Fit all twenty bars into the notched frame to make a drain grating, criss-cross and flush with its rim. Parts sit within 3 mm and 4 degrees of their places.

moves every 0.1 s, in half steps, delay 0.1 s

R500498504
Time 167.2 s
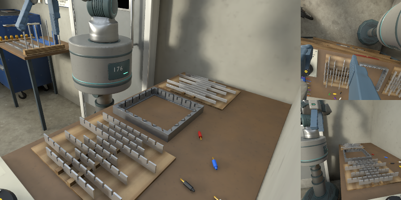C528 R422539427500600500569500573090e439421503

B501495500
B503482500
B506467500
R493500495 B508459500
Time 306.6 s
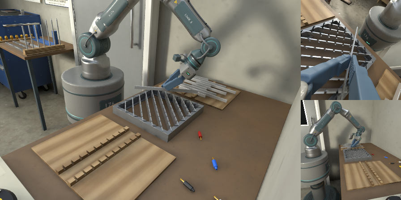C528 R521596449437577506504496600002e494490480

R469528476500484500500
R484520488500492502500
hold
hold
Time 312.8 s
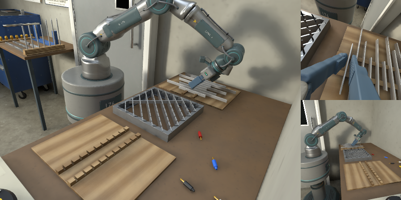C528 R561605481450576541563499577011e514510482

R496516502
R496516500
R496516498
R496512497
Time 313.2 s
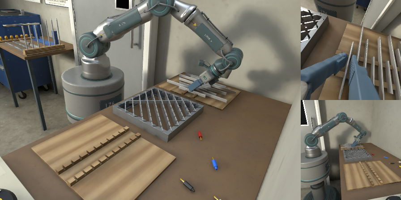C528 R560609482450576541563499577011e515512482

R496506497
hold
R496498498
hold
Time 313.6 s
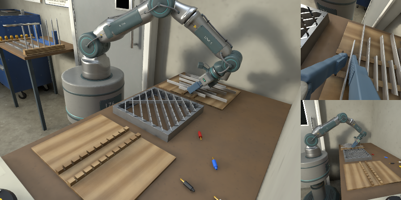C528 R560611481450576541563499577011e516512482

R496498500
hold
R498498500500500498489
hold
hold
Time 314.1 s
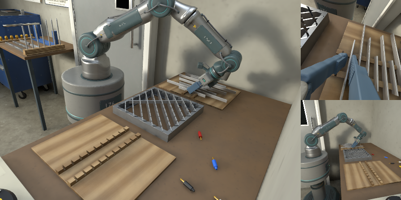C528 R560611481451577541563499577011e515512482

hold
hold
hold
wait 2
R498476500
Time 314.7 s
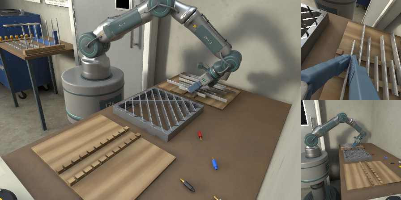C528 R560611481451577541563499577003e515512482

R496456498500498500500
R483448494500492500500
R466452488502486500500
R447460476502478500500
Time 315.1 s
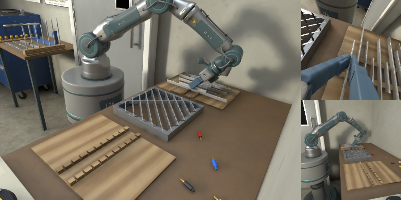C528 R559604480450577540561499579003e513508482

R430470468502470500500
R423480465502464502500
R421486465500462502500
R421490463500462500500
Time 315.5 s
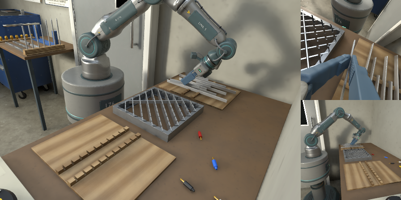C528 R546598474443576530544497590003e506500483

R419492463502462500500
R421496463502462500500
R423502463500462502500
R423508463500464502500
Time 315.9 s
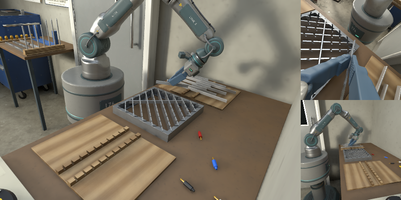C528 R529597467437577515518496598003e499491485

R427514466502466500500
R445524474502474500500
R464528484500484500500
R483520492
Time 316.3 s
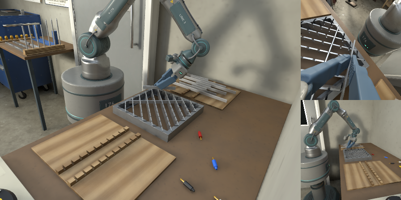C528 R515601460435576500494495600003e493486486

R494506497500496500500
R498498500
hold
hold
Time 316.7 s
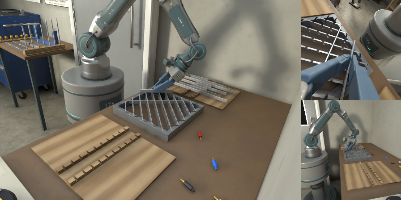C528 R513604459435576497490495599003e494487486

R500498502500500496500
R502500502499500492500
R502502502
R498504500502500496500
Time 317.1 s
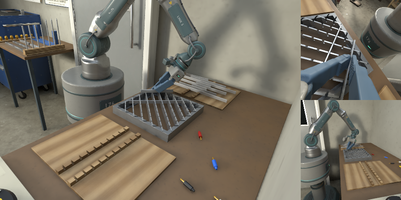C528 R513604459437578497490496599003e493486487

R498506500
R498506498
R496504498
R494502499
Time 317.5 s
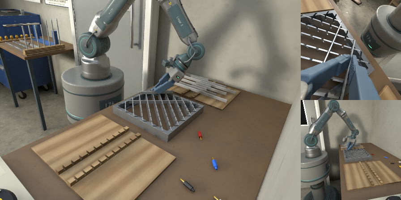C528 R513606459438579498490495599003e493486486

R492500501498500504500
R496500500499500506500
R500504500
R500504500500502502500
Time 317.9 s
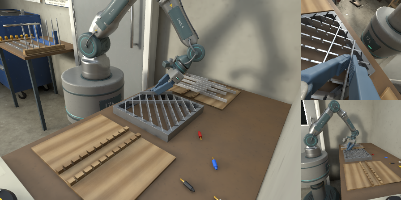C528 R513607459436577497490495599003e494487486

R498502502
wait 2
R498498500500500500510
R498498500500500500505
hold
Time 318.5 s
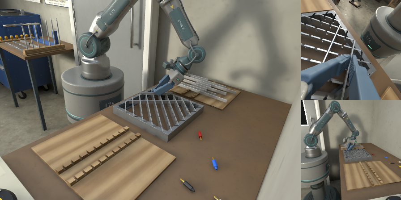C528 R513607459436576498491495599003e495488485

hold
hold
hold
R496494502
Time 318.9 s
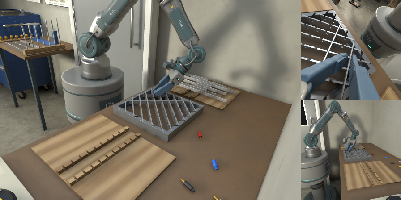C528 R513607459435576498491495599011e495488485

R497488504
R498474504
R505462505500504500500
R522454513498512498500
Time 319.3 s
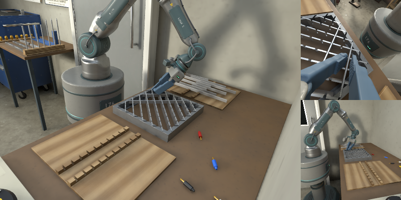C528 R513604460435576498491495600011e494487486

R543452523498520500500
R562454533498528500500
R573462539500532500500
R578468543500534500500
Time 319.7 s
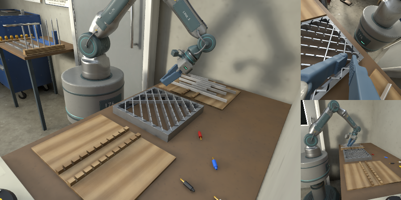C528 R524594466436577507508497600011e494487488

R578472543498536500500
R578476543498536500500
R578480543500536500500
R579484541500536500500
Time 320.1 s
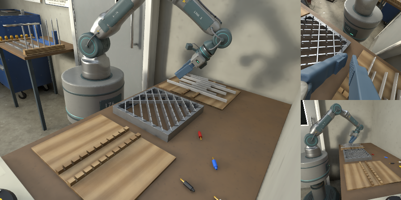C528 R541589475440577522533498594011e501493487

R579488541500536500500
R575496541498534500500
R569504538498530500500
R552516528500524500500
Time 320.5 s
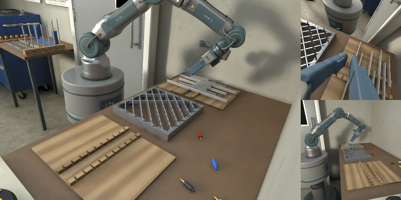C528 R559587483447577536555500583011e508501487

R530524516502516500500
R513518507
hold
hold
